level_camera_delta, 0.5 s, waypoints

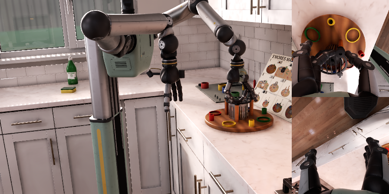R 75 380 1329, 0 100 0, 30 0 95, 126, tips 0 -75 145, 23 74 147, 0 74 147, -23 74 147. L 387 441 1531, 1 100 1, -99 1 -12, 22, tips 0 21 145, 23 -78 145, 0 -18 146, -23 -78 145. Base. Camera 573, -2 26 97, 100 7 0

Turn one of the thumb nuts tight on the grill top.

R500500500499500500500t500500500 L499500502500506500484t500497499i500496498m500504499r500497498 B500500500
